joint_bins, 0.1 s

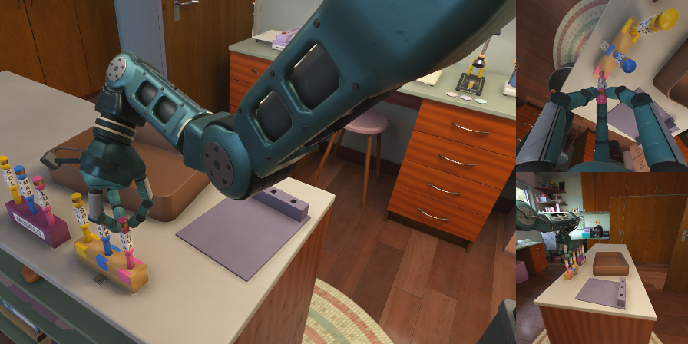R joints 31 30 68 40 -110 79, 493 -171 167, 0 0 -100, -17 -99 0, 15, tips 0 -16 153, 13 8 153, -14 8 153. Torso joints 833. Base. Camera 158 244 614, 20 -80 -56, -96 -28 6

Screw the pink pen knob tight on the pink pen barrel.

129 127 130 129 131 132 0 128 131 127 124 126 127 132 126 127 128 128 128 128
